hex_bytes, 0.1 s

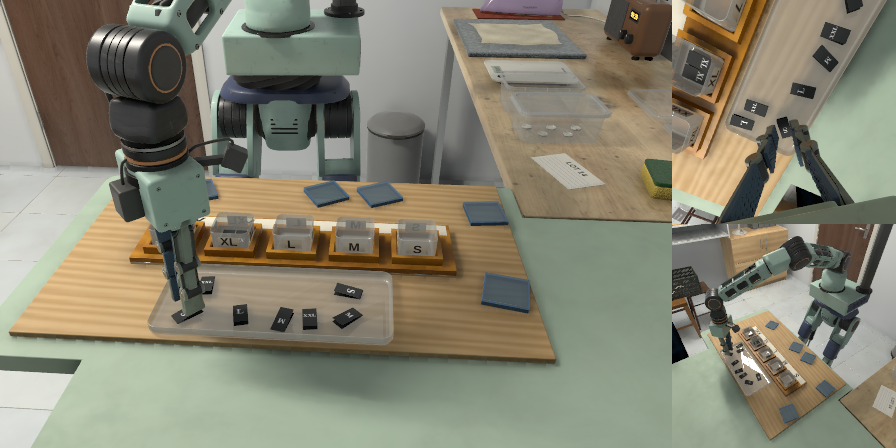R -184 442 507, 0 100 0, 62 0 -78, 22. Base. Camera 492, 0 56 83, 100 0 0

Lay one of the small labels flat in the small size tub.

8017FE82E800800800D23800800800
